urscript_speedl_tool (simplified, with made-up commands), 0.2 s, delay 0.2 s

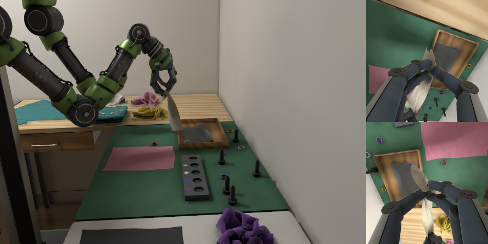R -77 286 1193, 10 99 1, -99 10 -2, 0, tips 0 -6 144, 12 12 144, -12 5 146. L -83 286 1338, 10 99 0, 96 -10 25, 0, tips 0 14 144, 12 0 145, -12 0 146. Base. Camera 509, -1 33 94, 100 2 0

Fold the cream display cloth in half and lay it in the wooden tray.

right: speedl(in_tool([0.004, 0.015, 0.024, -0.10, 0.03, 0.00]), a=5)
right: rq_move(255)
right: set_thumb([0.000, 0.000, 0.000])
right: set_index([0.000, 0.000, 0.000])
right: set_middle([0.000, 0.000, 0.000])
left: speedl(in_tool([0.005, -0.012, 0.010, 0.09, 0.03, 0.00]), a=5)
left: rq_move(255)
left: set_thumb([0.000, 0.000, 0.000])
left: set_index([0.000, 0.000, 0.000])
left: set_middle([0.000, 0.000, 0.000])
set_base([0.000, 0.000, 0.00])
